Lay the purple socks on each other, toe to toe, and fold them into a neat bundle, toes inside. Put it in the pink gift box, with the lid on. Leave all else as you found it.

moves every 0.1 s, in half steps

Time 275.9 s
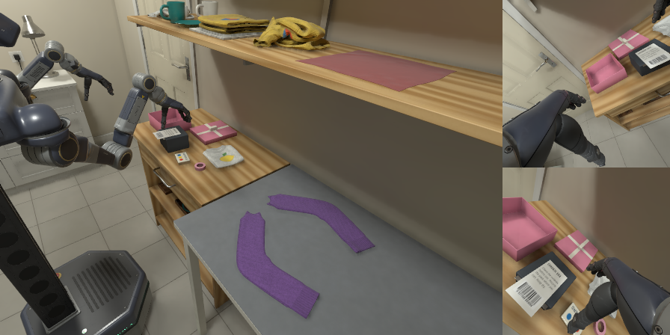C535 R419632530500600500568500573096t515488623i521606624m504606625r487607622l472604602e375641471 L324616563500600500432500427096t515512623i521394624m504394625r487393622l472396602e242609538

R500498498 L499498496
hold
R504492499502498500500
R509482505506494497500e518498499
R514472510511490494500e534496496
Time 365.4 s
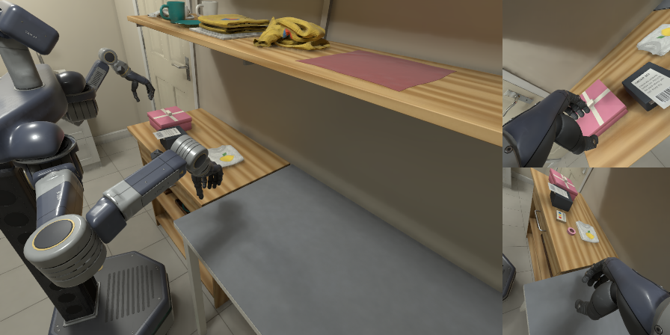C535 R468634416500600500515500599035t515521625i521572625m504572625r487572622l472574609e428593324 L371623578500600501415501448045t515483625i521424625m504423625r488423622l472421609e305628536

done
